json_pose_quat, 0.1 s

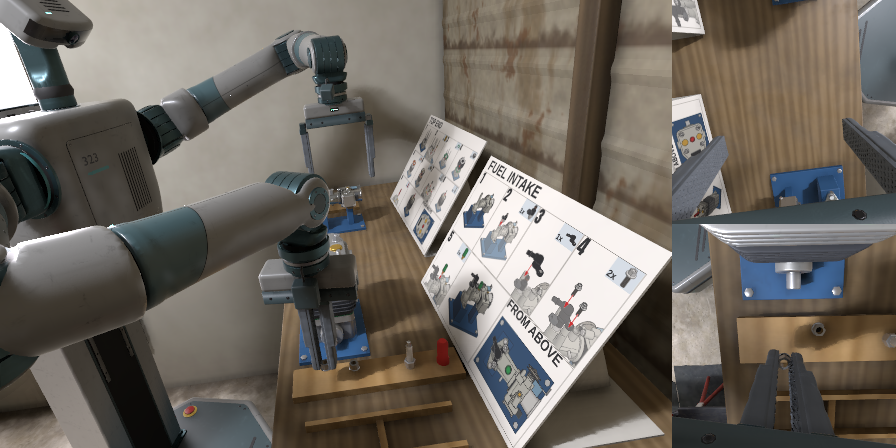R 572 -230 65, 0 1 -100, 100 8 0, 12. L 547 196 223, 0 0 -100, -97 -25 0, 126. Base. Camera 730 -701 493, -21 89 -39, 98 18 -13
{"right": {"position": [0.572, -0.230, 0.065], "rotation": [0.001, -0.679, -0.734, -0.004], "gripper": 0.012}, "left": {"position": [0.547, 0.196, 0.223], "rotation": [0.001, 0.789, -0.614, 0.002], "gripper": 0.126}, "base": [0.000, 0.000, 0.000]}

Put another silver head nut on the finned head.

{"right": {"position": [0.575, -0.209, 0.124], "rotation": [0.001, -0.438, -0.899, -0.002], "gripper": 0.000}, "left": {"position": [0.547, 0.197, 0.223], "rotation": [0.001, 0.789, -0.614, 0.003]}}
